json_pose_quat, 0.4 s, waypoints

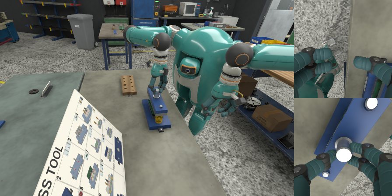R 401 45 157, 2 0 -100, -99 -12 -1, 16, tips 0 -17 145, 12 18 146, -12 13 145. L 348 330 176, 0 -1 -100, 89 -45 0, 30, tips 0 24 130, 12 -23 131, -12 -23 131. Base. Camera 834 517 553, -51 -65 -57, -80 60 3
{"right": {"position": [0.401, 0.045, 0.157], "rotation": [0.003, -0.750, 0.661, -0.007], "gripper": 0.016, "thumb": [0.000, -0.017, 0.145], "index": [0.012, 0.018, 0.146], "middle": [-0.012, 0.013, 0.145]}, "left": {"position": [0.348, 0.330, 0.176], "rotation": [0.001, 0.851, 0.526, -0.003], "gripper": 0.030, "thumb": [0.000, 0.024, 0.130], "index": [0.012, -0.023, 0.131], "middle": [-0.012, -0.023, 0.131]}, "base": [0.000, 0.000, 0.000]}

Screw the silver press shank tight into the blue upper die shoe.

{"right": {"position": [0.399, 0.041, 0.156], "rotation": [0.004, -0.397, 0.918, -0.006], "gripper": 0.000, "thumb": [0.000, 0.005, 0.135], "index": [0.012, 0.000, 0.139], "middle": [-0.012, 0.001, 0.140]}, "left": {"middle": [-0.012, -0.024, 0.131]}}
